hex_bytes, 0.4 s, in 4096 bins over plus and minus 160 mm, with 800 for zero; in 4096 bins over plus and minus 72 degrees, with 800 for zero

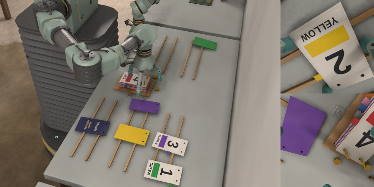R 30 873 991, 0 100 0, 24 0 97, 137, tips 0 -77 147, 66 38 147, -66 38 147. L 9 953 1352, 0 100 0, 30 0 96, 104, tips 0 60 147, 52 -30 147, -52 -30 147. Base. Camera 968, 1 69 72, 100 -2 0

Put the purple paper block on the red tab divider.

7486CE80A7F87F57F209F8008008008008008008008008008017FC7FF80080080062A8007D080279C8377FE86C83D7FF800800800
